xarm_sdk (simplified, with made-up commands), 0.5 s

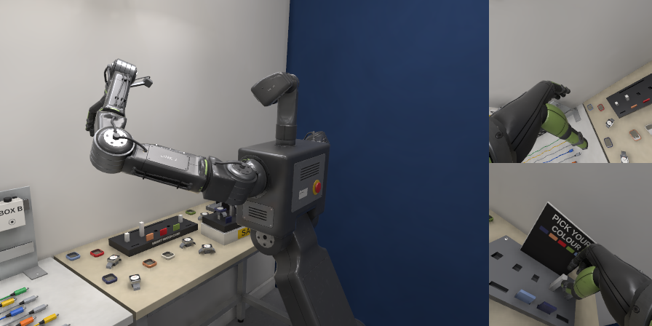R 578 -503 95, 30 0 -95, 95 0 30, 13, tips 15 27 124, 16 67 125, 6 43 74, -10 41 66, -21 39 59. L 498 288 462, 0 0 -100, -100 0 0, 96, tips 15 12 123, 21 -106 124, 4 -106 125, -13 -107 122, -28 -104 102. Base. Camera -532 947 657, 58 -78 -23, -80 -60 3
right.set_servo_cartesian([578.2, -503.3, 95.3, 162.4, 0.2, 90.1])
right.set_gripper_position(111)
right.move_thumb(15.3, 27.4, 123.9)
right.move_index(15.5, 66.9, 125.5)
right.move_middle(6.2, 43.1, 74.1)
right.move_ring(-10.1, 40.6, 66.2)
right.move_little(-21.2, 38.9, 59.5)
left.set_servo_cartesian([498.0, 288.4, 462.3, 179.8, -0.1, -90.0])
left.set_gripper_position(850)
left.move_thumb(15.1, 12.0, 123.1)
left.move_index(21.1, -105.6, 124.2)
left.move_middle(4.0, -106.2, 125.3)
left.move_ring(-12.5, -106.9, 121.5)
left.move_little(-28.1, -104.4, 102.2)
base.move(0.0, 0.0, 0.0)

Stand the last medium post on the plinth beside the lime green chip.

right.set_servo_cartesian([578.2, -503.9, 73.7, 162.3, 0.2, 90.2])
right.set_gripper_position(110)
right.move_thumb(15.2, 27.5, 123.9)
right.move_index(16.0, 66.8, 124.8)
right.move_middle(6.1, 43.2, 74.3)
right.move_ring(-10.1, 40.6, 65.6)
right.move_little(-20.9, 38.9, 59.5)
left.set_servo_cartesian([498.3, 288.2, 462.2, 179.8, -0.2, -90.0])
base.move(0.0, -0.1, 0.0)
